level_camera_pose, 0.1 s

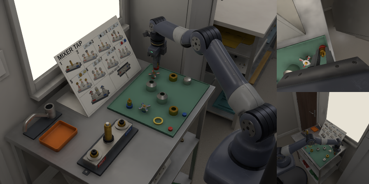R 100 1030 1410, 0 100 0, 52 0 85, 19. Base. Camera 1917, 1 65 76, 100 -1 0
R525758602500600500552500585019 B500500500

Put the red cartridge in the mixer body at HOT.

R525754601500600500552500585000
